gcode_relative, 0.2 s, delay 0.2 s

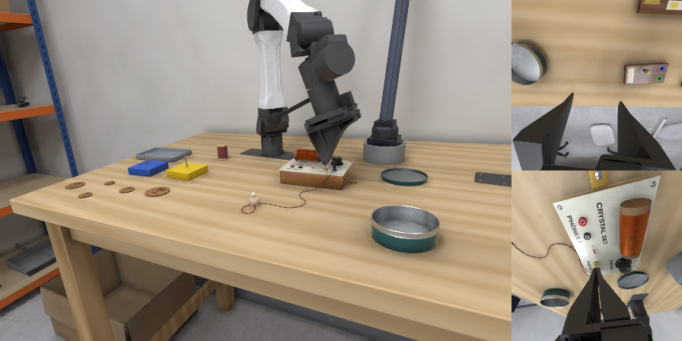R 230 -65 879, -4 34 -94, -99 -12 0, 3. L 399 297 932, -1 -1 -100, 8 100 -1, 75. Camera 846 196 1077, -77 -55 -31, -56 82 -7

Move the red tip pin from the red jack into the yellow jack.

T1 G91 G1 X0.0 Y0.0 Z-3.1 A0.0 B0.0 C-0.2 S0.5
